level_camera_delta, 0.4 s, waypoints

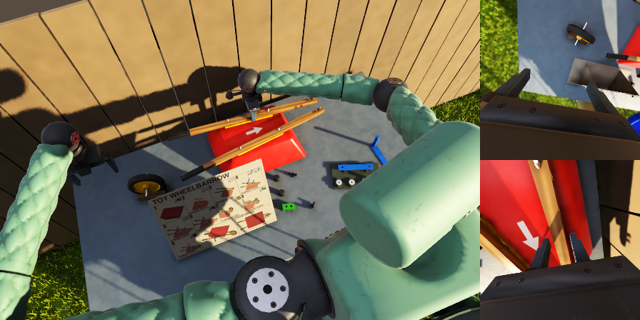R -36 1160 892, 0 100 0, -26 0 97, 38. L -519 900 483, 0 100 0, 94 0 35, 110. Base. Camera 1303, -7 87 50, 100 8 0

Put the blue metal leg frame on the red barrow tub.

R565460476500479500504 L500500500500500500500
